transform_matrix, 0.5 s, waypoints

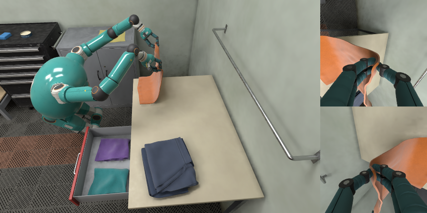R 723 -136 1102, 63 26 -73, -76 -1 -65, 0, tips 0 -7 146, 12 4 147, -12 4 147. L 724 148 1106, 65 -22 -73, 75 1 66, 0, tips 0 11 146, 12 -3 147, -12 -4 148. Base. Camera 657 -1112 1802, 5 67 -74, 100 -8 0
right matrix: 0.178 -0.756 0.630 0.723 -0.965 -0.007 0.264 -0.136 -0.195 -0.655 -0.730 1.102; gripper: 0.000; thumb: 0.000 -0.007 0.146; index: 0.012 0.004 0.147; middle: -0.012 0.004 0.147
left matrix: 0.142 0.750 0.646 0.724 0.975 0.008 -0.223 0.148 -0.173 0.661 -0.730 1.106; gripper: 0.000; thumb: 0.000 0.011 0.146; index: 0.012 -0.003 0.147; middle: -0.012 -0.004 0.148
base: 0.000 0.000 0.000

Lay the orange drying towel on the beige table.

right matrix: 0.193 -0.688 0.700 0.814 -0.965 -0.002 0.263 -0.132 -0.180 -0.726 -0.664 0.979; thumb: 0.000 0.017 0.132; index: 0.012 -0.014 0.137; middle: -0.012 -0.015 0.137
left matrix: 0.152 0.676 0.721 0.816 0.976 0.011 -0.217 0.152 -0.154 0.737 -0.659 0.984; thumb: 0.000 -0.014 0.132; index: 0.012 0.017 0.136; middle: -0.012 0.017 0.136
